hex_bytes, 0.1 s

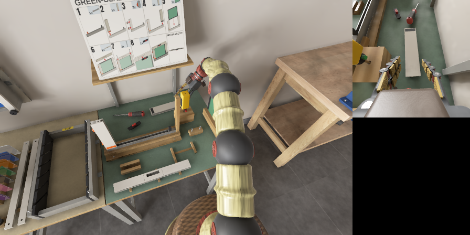R 15 803 782, -60 77 -22, -35 -1 94, 65. Base. Head -19 52. Camera 867, 0 79 62, 100 0 0

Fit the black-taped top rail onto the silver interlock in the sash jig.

7F98098358048027EB810800800800800800
